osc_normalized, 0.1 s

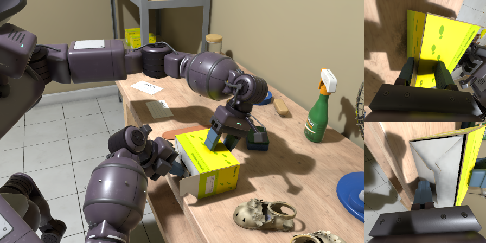R 729 -4 37, 68 31 -66, 61 26 75, 0. L 838 38 89, -39 -17 -91, -83 -36 42, 47. Camera 755 -666 594, -2 85 -53, 100 4 3

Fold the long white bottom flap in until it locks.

[0.006, 0.000, 0.000, 0.000, 0.000, 0.000, 0.99, 0.009, 0.001, 0.009, -0.003, 0.003, 0.000, -0.39]
